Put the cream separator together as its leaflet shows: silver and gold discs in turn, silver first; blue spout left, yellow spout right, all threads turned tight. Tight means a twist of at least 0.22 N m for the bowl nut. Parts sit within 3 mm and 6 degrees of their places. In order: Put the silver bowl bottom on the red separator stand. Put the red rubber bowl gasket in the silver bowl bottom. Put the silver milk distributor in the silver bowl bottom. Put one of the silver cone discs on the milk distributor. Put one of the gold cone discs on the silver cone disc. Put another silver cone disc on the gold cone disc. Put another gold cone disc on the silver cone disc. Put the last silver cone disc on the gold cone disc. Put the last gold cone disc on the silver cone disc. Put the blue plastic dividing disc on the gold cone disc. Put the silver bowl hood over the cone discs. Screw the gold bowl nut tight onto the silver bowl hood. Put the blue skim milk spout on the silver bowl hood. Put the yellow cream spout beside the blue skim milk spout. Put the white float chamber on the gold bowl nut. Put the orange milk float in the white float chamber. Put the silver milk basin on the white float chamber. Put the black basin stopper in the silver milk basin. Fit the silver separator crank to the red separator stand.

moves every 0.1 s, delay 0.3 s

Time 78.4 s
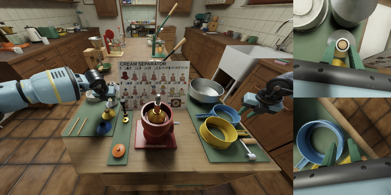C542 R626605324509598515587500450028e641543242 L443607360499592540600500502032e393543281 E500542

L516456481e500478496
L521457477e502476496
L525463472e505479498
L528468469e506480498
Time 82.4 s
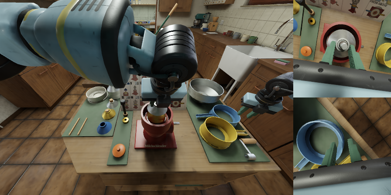C542 R626605324509598515587500450028e641543242 L511567309500592539600500500032e435511285 E500542

L500517500
L500520500
L500518500
L500513499
L500508500
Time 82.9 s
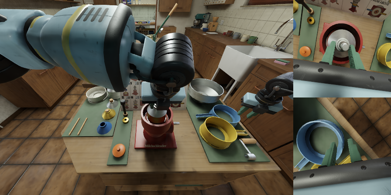C542 R626605324509598515587500450028e641543242 L511572309500592539600500500032e435514287 E500542

L500504500
hold
hold
L500502500500500500514
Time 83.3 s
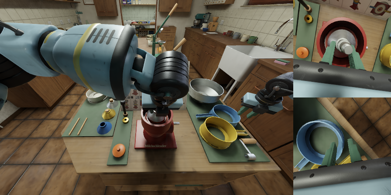C542 R626605324509598515587500450028e641543242 L511577309500592539600500500032e435515288 E500542

hold
hold
hold
L500495500
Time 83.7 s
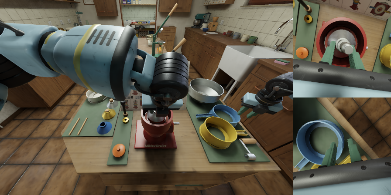C542 R626605324509598515587500450028e641543242 L511577308500592540600500500046e435516288 E500542

L500489500
L500479500
L500467500
L500456501
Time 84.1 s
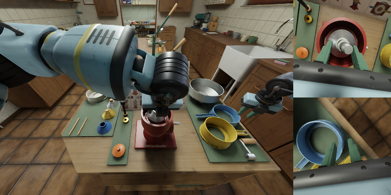C542 R626605324509598515587500450028e641543242 L511575308500592540600500500046e435515287 E500542

L500450500
L498451501e499477487
L494456503
L486473506
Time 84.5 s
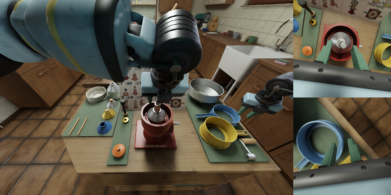C542 R626605324509598515587500450028e641543242 L511557309500592540600500500046e434507284 E500542

L475497511
L466517515499499500500
L462528517
L461532518
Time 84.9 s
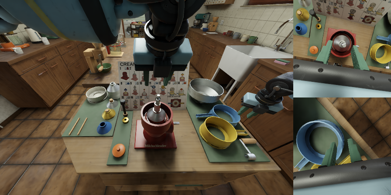C542 R626605324509598515587500450028e641543242 L505546311500592540600500500046e429503281 E500542

L461533517
L461532517
L461532517
L461533517e466520493
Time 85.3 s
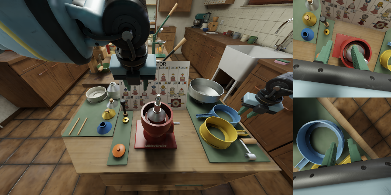C542 R626605324509598515587500450028e641543242 L488559319500592539600500501046e413512282 E500542

L461533517e468519491
L461532517500500500500e470519490
L461532517
L461532517
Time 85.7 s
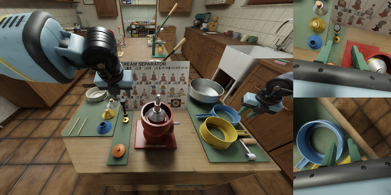C542 R626605324509598515587500450028e641543242 L470573326500592539600500501046e398521279 E500542

L460533517
L464534515
L470538512
L479535509
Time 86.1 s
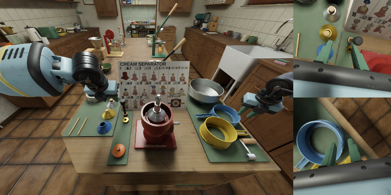C542 R626605324509598515587500450028e641543242 L453588334500592539600500501046e387531275 E500542

L490527505
L497518502e499504500
L499511500
L500506500
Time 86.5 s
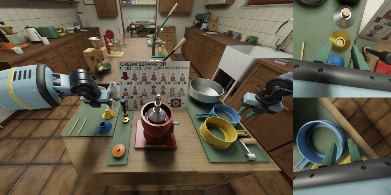C542 R626605324509598515587500450028e641543242 L443602338500592539600500501046e382539272 E500542

L500503500
hold
hold
hold
